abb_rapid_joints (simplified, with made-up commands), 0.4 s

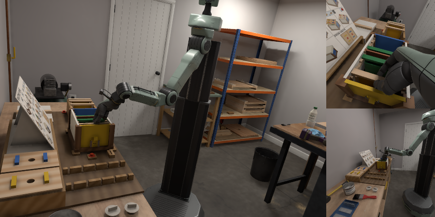R joints 26 29 77 -37 -96 114, 593 -404 171, 35 -24 -90, -74 -67 -11, 4, tips 21 40 148, 22 72 150, 8 54 75, -13 52 67. Torso joints 826. Base. Camera 1653 257 679, -92 -25 -29, -31 94 15
MoveAbsJ [26.4,29.4,76.9,-37.3,-96.1,113.5], v10, fine, tool0;
g_MoveTo 3.5;
Set_thumb [20.8,40.3,148.4];
Set_index [22.2,72.0,150.2];
Set_middle [8.5,53.9,75.3];
Set_ring [-13.4,51.9,67.2];
Set_torso [826.1];
Set_base [0.0,0.0,0.0];

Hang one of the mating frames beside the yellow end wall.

MoveAbsJ [26.4,29.4,77.0,-37.3,-96.2,113.5], v10, fine, tool0;
g_MoveTo 5.9;
Set_thumb [20.8,39.3,148.4];
Set_index [22.1,74.1,150.5];
Set_middle [8.5,54.0,75.2];
Set_ring [-13.4,52.0,67.3];
Set_base [0.1,0.0,0.0];
